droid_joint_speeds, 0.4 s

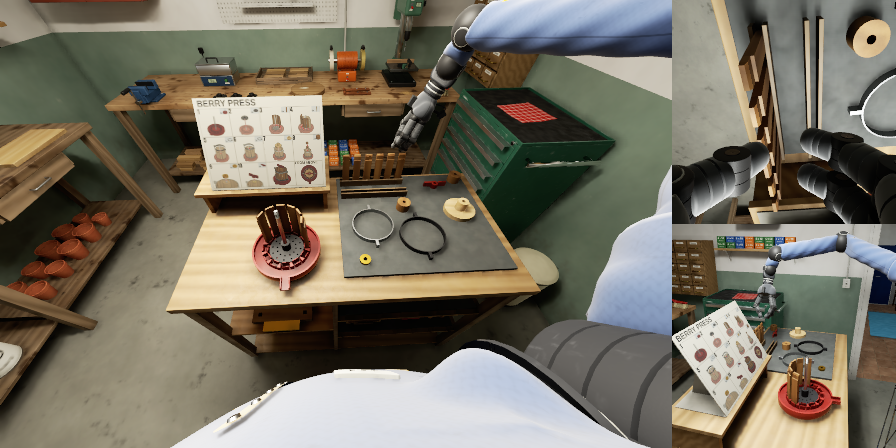R joints 119 52 -124 89 -61 32 -32, 848 -389 1092, 7 38 -92, -96 28 4, 23, tips 0 -23 177, 15 22 178, -15 22 178. Torso joints 727. Base. Head -10 50. Camera 132 -22 1538, 63 -11 -77, -18 -98 0

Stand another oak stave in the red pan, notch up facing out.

[-0.30, -0.05, 0.01, -0.35, 0.00, 0.08, -0.60, 0.85, 0.000, 0.000, 0.000, 0.000, 0.000, 0.000, 0.000, 0.000, 0.000, 0.002, 0.000, 0.000, 0.000, 0.00, 0.00]
